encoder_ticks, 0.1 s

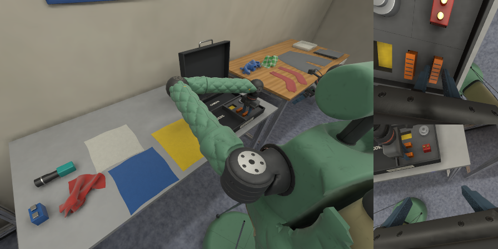R joints 111 88 -95 142 -88 76 -155, 520 -363 234, 36 22 -91, 50 -86 0, 110. L joints 90 16 -97 105 -93 83 27, 651 -145 48, 0 0 -100, -89 -46 0, 28. Torso joints 598. Base. Camera -131 481 772, 70 -18 -69, -22 -98 4
3307,3055,963,3664,1045,2912,281,110,3068,2229,948,3245,995,2996,2353,28,598,0,0,2048

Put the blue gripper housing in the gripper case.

3308,3055,963,3664,1045,2912,281,110,3091,2241,969,3259,1022,3016,2352,28,598,0,0,2048
